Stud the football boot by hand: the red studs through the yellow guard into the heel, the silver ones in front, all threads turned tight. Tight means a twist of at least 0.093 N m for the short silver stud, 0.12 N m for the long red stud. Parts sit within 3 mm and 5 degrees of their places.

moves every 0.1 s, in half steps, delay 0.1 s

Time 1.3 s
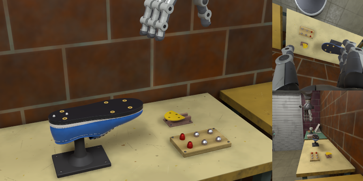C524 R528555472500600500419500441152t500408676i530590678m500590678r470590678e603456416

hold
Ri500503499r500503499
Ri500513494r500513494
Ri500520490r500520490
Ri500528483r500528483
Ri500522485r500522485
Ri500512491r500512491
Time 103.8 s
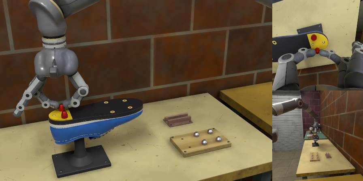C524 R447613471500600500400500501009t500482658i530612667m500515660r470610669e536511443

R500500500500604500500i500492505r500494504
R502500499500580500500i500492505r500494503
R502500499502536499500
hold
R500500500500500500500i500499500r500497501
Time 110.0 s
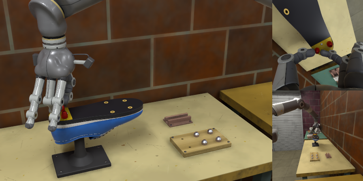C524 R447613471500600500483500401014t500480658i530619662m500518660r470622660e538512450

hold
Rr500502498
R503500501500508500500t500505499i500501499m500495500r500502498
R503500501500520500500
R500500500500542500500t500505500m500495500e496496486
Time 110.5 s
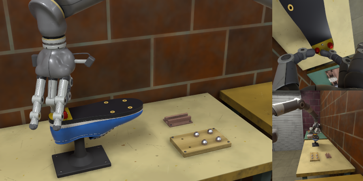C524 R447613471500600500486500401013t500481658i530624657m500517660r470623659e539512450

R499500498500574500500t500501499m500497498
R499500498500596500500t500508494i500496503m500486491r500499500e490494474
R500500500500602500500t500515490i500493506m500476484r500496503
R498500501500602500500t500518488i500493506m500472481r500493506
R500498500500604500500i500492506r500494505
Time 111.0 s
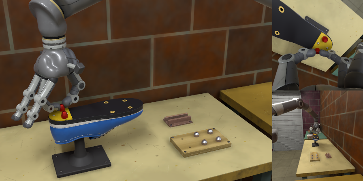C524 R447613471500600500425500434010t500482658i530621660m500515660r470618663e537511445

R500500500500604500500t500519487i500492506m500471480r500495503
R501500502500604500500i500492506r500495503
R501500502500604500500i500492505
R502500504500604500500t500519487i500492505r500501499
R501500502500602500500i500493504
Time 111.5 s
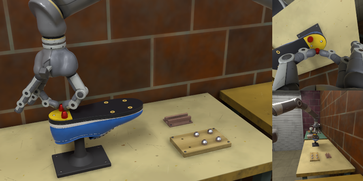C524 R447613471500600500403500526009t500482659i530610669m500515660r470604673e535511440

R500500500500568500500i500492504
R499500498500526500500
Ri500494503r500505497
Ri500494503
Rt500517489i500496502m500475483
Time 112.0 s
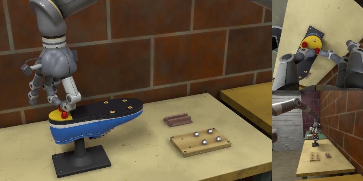C524 R447613471500600500428500569009t500482659i530600674m500515660r470603674e534511437

R502500499500496500500t500507496i500500499m500489494r500499500
R502500499500486500500t500499500i500504498m500500501r500496502
R502500499500456500500t500498500i500504498m500502500
R500502500500424500500t500496500m500503500r500499501
R500502500500406500500
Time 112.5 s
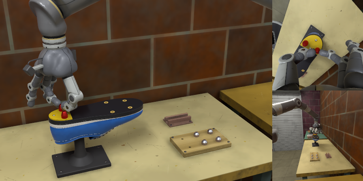C524 R447613471500600500417500556010t500482659i530599674m500515661r470603673e534511438

R500500500500402500500t500498500i500503498r500502499
R500498500500402500500i500513492r500510493
R500498500500402500500t500501499i500519488r500508494
R500500500500402500500i500518488r500514490
R502500499500404500500i500513491
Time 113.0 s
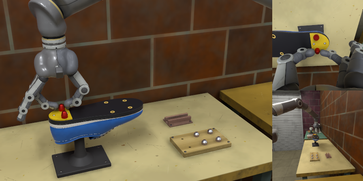C524 R447613471500600500406500467015t500479658i530610668m500518661r470608670e536511443

R502500499500404500500i500508494
R500498500500402500500t500501500r500505496
R500500500500402500500r500505495
R500500500500404500500i500501499r500505495
R502500499500436500500
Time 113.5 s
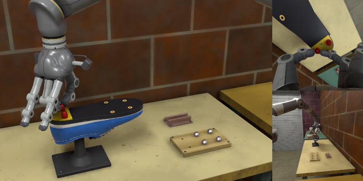C524 R447613471500600500462500407015t500480658i530624658m500518661r470619662e538512447

R500500500500476500500r500503497
R500500500r500503497
Rr500503497
hold
R500500500500502500500t500503500m500497500r500508493
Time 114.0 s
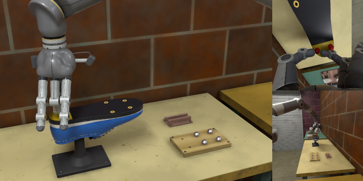C524 R447613471500600500500500400014t500480658i530623658m500518661r470616664e538512449

R500500500500510500500t500505500m500494500r500509492
R500500500500524500500
R500500500500554500500t500500499m500499499
R500500500500584500500t500505496i500499500m500490494r500503497
R500500500500600500500t500512492i500497503m500480487r500499500
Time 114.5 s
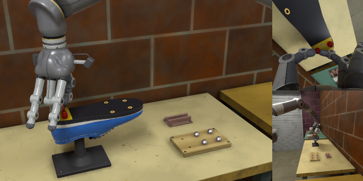C524 R447613471500600500469500405010t500482659i530623658m500515661r470620661e538512448

R500500500500602500500t500518488i500493505m500471479r500496503
R500500500500576500500i500493506m500472480r500495504
R500500500501534502500t500519488i500492506m500471480r500496503
Ri500492505r500497502
Ri500492505r500497502
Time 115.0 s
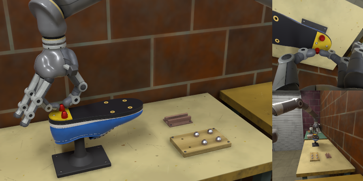C524 R447613471500600500419500442010t500482659i530613667m500515661r470611669e537511444

R500500500t500519487i500493505
R500500500500520500500i500492505
R500500500500552500500i500494503
R501500502500570500500i500500499r500502499
R501500502500576500500i500499500
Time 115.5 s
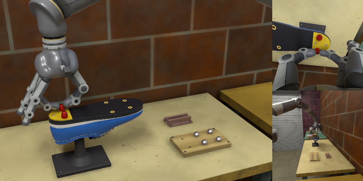C524 R447613471500600500407500464009t500482659i530601674m500514661r470606672e536511443

R501500502500576500500i500496502
R501500502500576500500
R501500502500576500500i500495502
R501500502500576500500
R501500502500556500500i500497501
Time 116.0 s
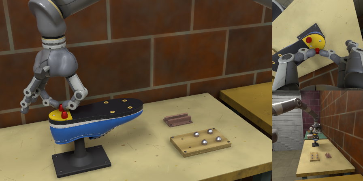C524 R447613471500600500406500534009t500482659i530597675m500515661r470608670e535511439

R502500499498524501500
hold
R500500500500502500500
hold
hold
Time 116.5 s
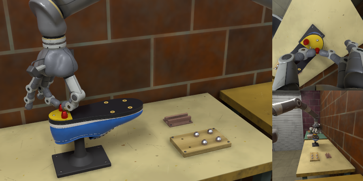C524 R447613471500600500414500550009t500482659i530595676m500515661r470608670e534511438

R502500499500508500500
R502500499500522500500
R503500501500532500500
R503500501500534500500
R501500502500524500500
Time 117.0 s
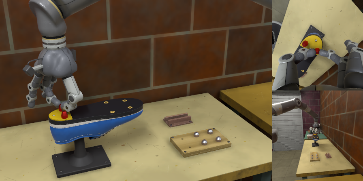C524 R447613471500600500423500564009t500483659i530595676m500515661r470608670e534511438

hold
R500500500500504500500
hold
Rm500472481
Rt500509495m500485492
Rt500499500m500499500
Rt500498500m500501500
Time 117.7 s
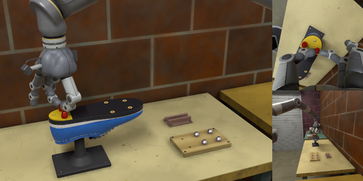C524 R447613471500600500428500569009t500482659i530595676m500515661r470608670e534511437

R502502499t500497500m500503500
Rt500496500m500505500
Rt500495500i500510495m500507500r500505496
Rt500497499i500517491m500505499r500509494
Ri500517490m500502499r500513490
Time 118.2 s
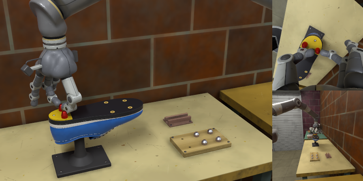C524 R447613471500600500428500570016t500479659i530595676m500518661r470608670e534511437

Ri500516489r500512491
Ri500514490r500508493
R500496500i500511492r500504496
R500494500i500506495m500499500r500504497
R503482503500498500500i500502498r500503497
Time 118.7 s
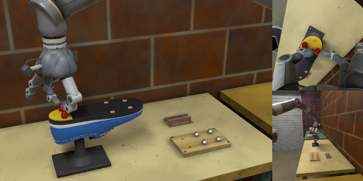C524 R447613471500600500428500570021t500477658i530622659m500521660r470620661e534511437

R511468504500494500500i500502498r500504496
R537464510500492500500
R575472521500490500500
R599480531500486500500
R606484532500486500500
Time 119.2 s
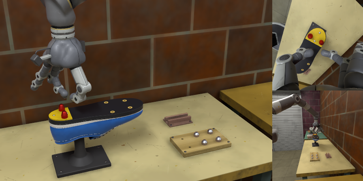C524 R456606474500600500424500565021t500477658i530623659m500520660r470624657e540500437

R605488530499486498500
R603492531499486498500
R603492531499488498500
R605492530499488498500
R606494532499486498500
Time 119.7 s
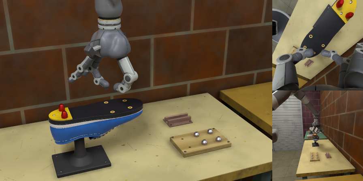C524 R482603481499600500417499555020t500477658i530623659m500520660r470625657e558481441

R606496532499486498500
R606502532499488498500
R603508531499488498500
R601518530499486498500
R598530529501486497500
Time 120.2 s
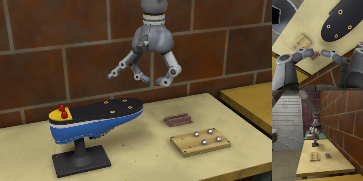C524 R511603489499600500410499544020t500477658i530623659m500520660r470625657e574470443

R594544529501488497500
R588558525499488498500
R575574521499486498500
R561586519500486500500
R546594515500486500500
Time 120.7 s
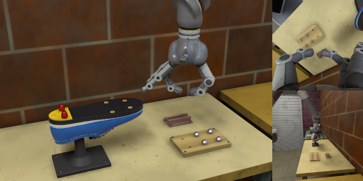C524 R539617497500600500405500531020t500477658i530623659m500520660r470625657e581471451

R535600511502486499500
R522594506502490499500
R512578503500494500500
R504554500501496502500
R502536499
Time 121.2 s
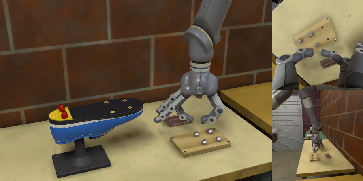C524 R548642499500600499402501520020t500477658i530623659m500520660r470625657e576484466

R500520500
R500510500
hold
hold
hold
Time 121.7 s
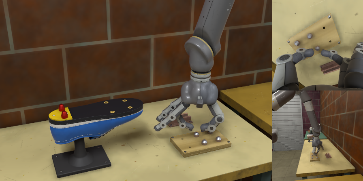C524 R548648499500600500402500519020t500477658i530623659m500520660r470625657e574488469

R500502500
R500506500
R500512500
R500518500
R500516500
R500512500
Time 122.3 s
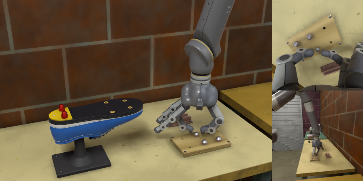C524 R548650499500600500402500520020t500477658i530623659m500520660r470625657e573490470

hold
R500502500
hold
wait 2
Rt500505500i500502498m500495500
hold
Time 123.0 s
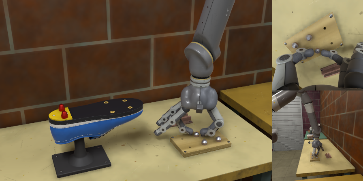C524 R548652499500600500402500520020t500477658i530623659m500520660r470625657e573491471

Rm500495500
Rt500504500m500495500
Rt500503500m500495500
Rt500499499m500498499
Rt500502498i500500499m500495497r500496503
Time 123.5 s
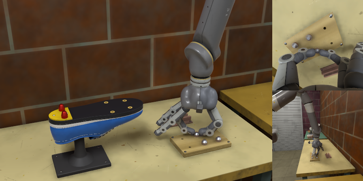C524 R548652499500600500402500520010t500482659i530622659m500515661r470625657e573491471

Rt500504496i500496503m500491494r500493506
R500500500t500506496i500493506m500490494r500492506
Rt500507496i500493505m500489494r500492506
R500498500i500495504r500492506
R500496500i500496503r500492505
